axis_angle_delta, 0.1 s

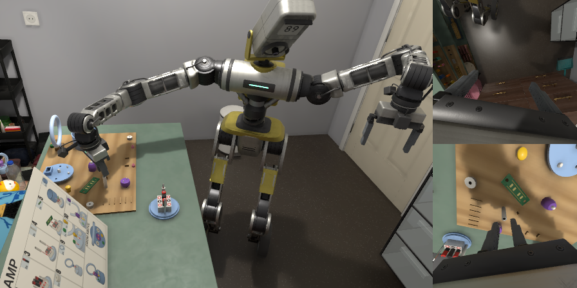R 463 -465 89, -18 12 -98, -55 -84 0, 25. L 357 401 333, 0 0 -100, 0 100 0, 110. Base. Camera 1208 40 798, -82 -13 -56, -22 97 9

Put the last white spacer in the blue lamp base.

right position: 0.0 0.0 -0.2; rotation: -0.76 -0.32 0.56 0.4
left position: 0.0 0.0 0.0
base: 0.0 0.0 0.0
